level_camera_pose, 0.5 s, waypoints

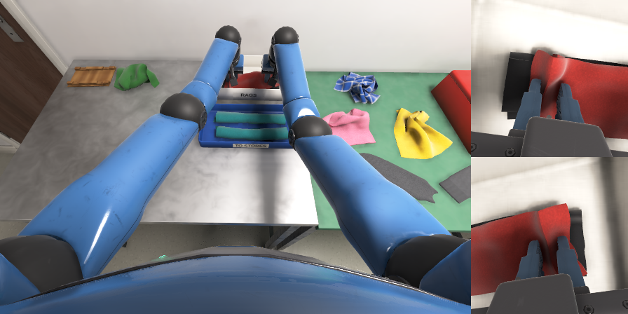R 141 581 699, -3 93 37, 100 5 -3, 21. L -16 581 702, 2 93 37, 100 -1 -4, 22. Base. Head 0 60. Camera 612, 0 87 50, 100 0 0
R535645425497593537600505497021 L496645426502593537600499496022 B500500500 E500500

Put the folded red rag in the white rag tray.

R536645425499593537600502497034 L494645426500593537600502496038
